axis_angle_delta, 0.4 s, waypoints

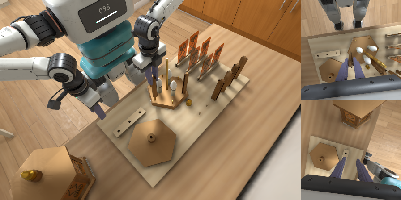R 372 -260 213, 0 0 -100, -98 -18 0, 44. L 400 6 203, 0 0 -100, -5 100 0, 20. Base. Camera 763 -265 781, -43 29 -85, 66 75 -8

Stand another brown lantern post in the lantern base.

right position: 0.0 0.0 0.0; rotation: -0.76 -0.65 0.02 0.1
left position: 0.1 0.0 -0.7; gripper: 1.0
base: 0.0 0.0 0.0
